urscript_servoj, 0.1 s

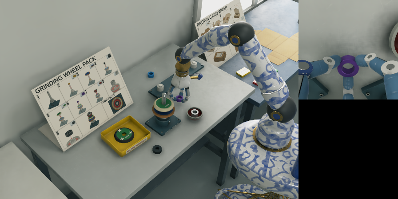R joints 13 34 -5 104 4 42 -113, 506 -131 888, 1 0 -100, -6 100 0, 28, tips 0 -22 146, 18 11 146, -20 12 146. Torso joints 532. Base. Camera 155 1184 2140, 26 -68 -68, -93 -36 0
servoj([0.2240, 0.5893, -0.0793, 1.8080, 0.0659, 0.7417, -1.9685])
rq_move(205)
set_thumb([0.000, -0.022, 0.146])
set_index([0.018, 0.011, 0.146])
set_middle([-0.020, 0.012, 0.146])
set_torso([0.532])
set_base([0.000, 0.000, 0.0000])

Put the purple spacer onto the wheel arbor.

servoj([0.2228, 0.5111, -0.0807, 1.7772, 0.0535, 0.8508, -1.9583])
rq_move(231)
set_thumb([0.000, -0.007, 0.140])
set_index([-0.001, -0.001, 0.136])
set_middle([-0.002, 0.001, 0.137])
set_base([0.000, 0.000, 0.0003])
